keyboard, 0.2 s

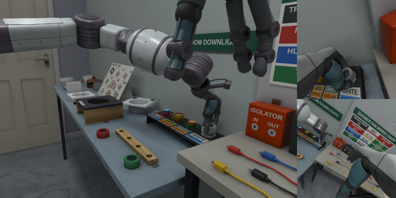R 93 24 276, 0 100 0, 86 0 50, 119, tips 21 -14 152, 30 130 154, 6 130 155. L 237 292 727, 1 100 1, -57 1 -82, 44, tips 22 -23 153, 30 -88 154, 5 -87 155. Base. Camera 379, 0 25 97, 100 -1 0

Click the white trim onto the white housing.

L> f11 x15
